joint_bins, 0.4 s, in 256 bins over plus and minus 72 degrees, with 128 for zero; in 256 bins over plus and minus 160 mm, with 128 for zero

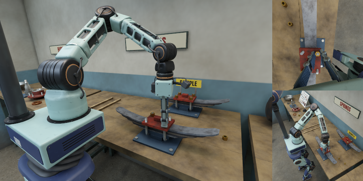R joints -14 53 -79 129 65 61 150, 278 -270 126, 0 0 -100, -96 -28 0, 20. Torso joints 379. Base. Camera -233 -484 431, 79 54 -29, 55 -83 -6

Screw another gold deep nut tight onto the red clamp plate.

128 128 128 128 128 128 128 66 128 128 128 128
